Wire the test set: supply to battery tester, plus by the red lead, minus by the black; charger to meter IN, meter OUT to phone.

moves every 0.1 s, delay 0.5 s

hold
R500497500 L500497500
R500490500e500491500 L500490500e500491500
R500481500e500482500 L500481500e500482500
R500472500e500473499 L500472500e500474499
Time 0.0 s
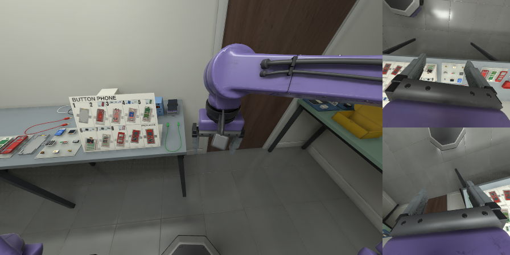C544 R518575300500600500400500503094e593517262 L342569298500600500400500503094e420513266 E501544

R500468499e499471498 L500468500e500471499
R501468499e499471498 L500468500e500471499
R500470500e500471499 L500470500e500472499
R500475500e500473501 L500475500e500472501
R500483500e501478503 L501483500e501477502
hold
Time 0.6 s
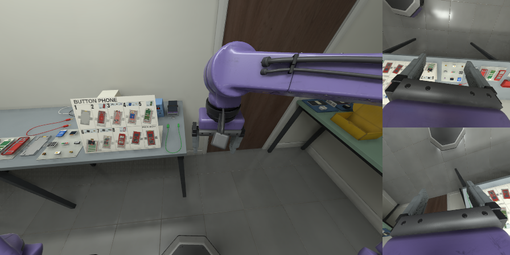C544 R518574300500600500400500503094e593516262 L342568298500600500400500503094e420512266 E501544

hold
L500499500
hold
hold
hold
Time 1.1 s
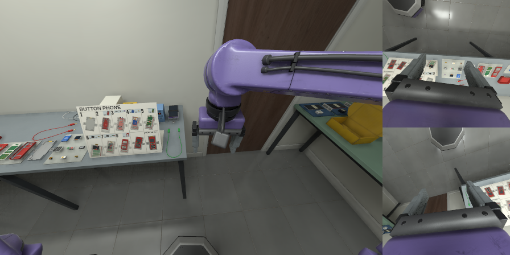C544 R518574300500600500400500503094e593517262 L342568298500600500400500503094e420513266 E501544

B501500505
B502500512
B504500521
R499500501 L499500500 B505500529
L498500499 B507500537
B508500545
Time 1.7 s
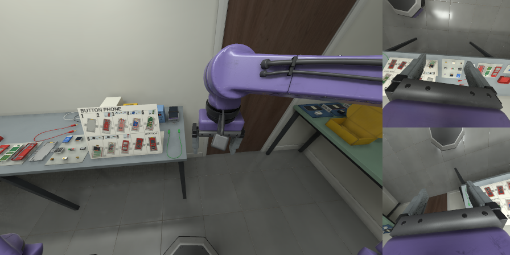C544 R518575300500600500400500503094e593517262 L342569298500600500400500503094e420513267 E501544

R499500500 B510500552
L500500499 B511501559
B512501565
B513501570
L499500499 B514501574
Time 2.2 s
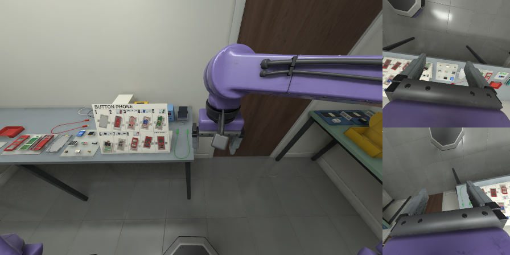C544 R518575300500600500400500503094e594517260 L342568298500600500400500503094e421513267 E501544

B515501578
B515501582
R499500500 B516501584
B516501587
B516501588
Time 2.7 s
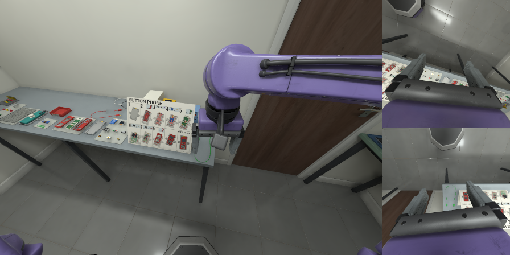C544 R518575300500600500400500503094e594517259 L342568297500600500400500503094e421513268 E501544

B516502588
B516502587
L500500499 B516502585
B516501582
B515501579
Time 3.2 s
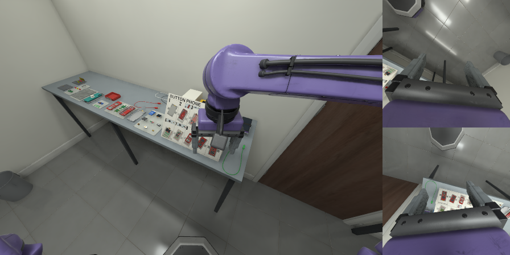C544 R518575300500600500400500503094e594517258 L342568297500600500400500503094e421513268 E501544

B514501577
B513501573
B512501567
B511501560
L501499500 B510501554
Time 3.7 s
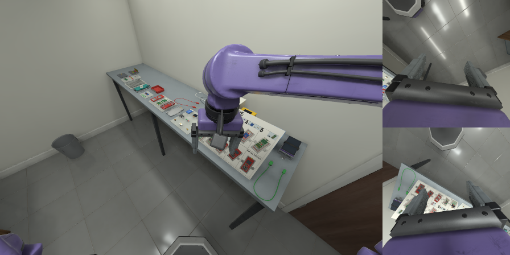C544 R518575300500600500400500503094e594517259 L342569297500600500400500503094e421513268 E501544

B509501547
L501499501 B508501540
R501499499 B506501532
L501500501 B504501524
R502499499 B503501515
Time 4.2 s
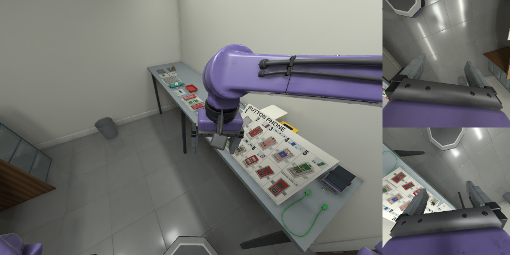C544 R518575300500600500400500503094e594517260 L342569297500600500400500503094e421513267 E501544

L502499501 B502501507
L502499501 B504501502
B511501500
B522500499
B533500497
